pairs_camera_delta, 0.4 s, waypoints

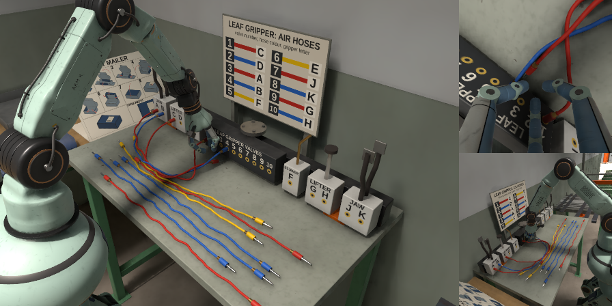R -71 -21 1298, 30 78 54, -75 -16 64, 26, tips 0 -20 146, 18 10 146, -18 10 146. Base. Camera 752, 0 -84 -54

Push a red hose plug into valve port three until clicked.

position x=-11 y=+12 z=-8 rotation rx=-11.4 ry=+6.7 rz=+3.1 grip=-8 thumb thumb_x=+0 thumb_y=+0 thumb_z=+1 index index_x=-1 index_y=-1 index_z=+1 middle middle_x=+1 middle_y=-1 middle_z=+1 | base forward=+0 left=+0 turn_left=+0.0
